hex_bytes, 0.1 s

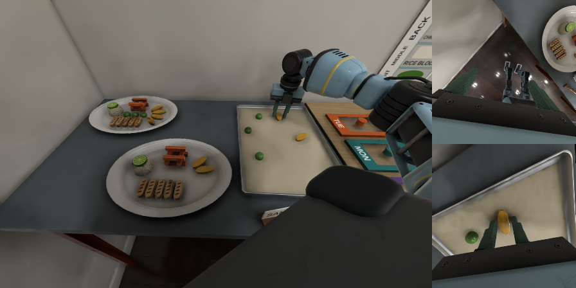R 267 404 574, 0 100 1, 97 0 -24, 31. L -353 113 2, 1 100 0, 85 0 53, 110. Base. Head -32 45. Camera 424, 0 71 70, 100 0 0

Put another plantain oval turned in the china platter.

8008008007FE7FE81CBDE800800800800800800000800800800800800
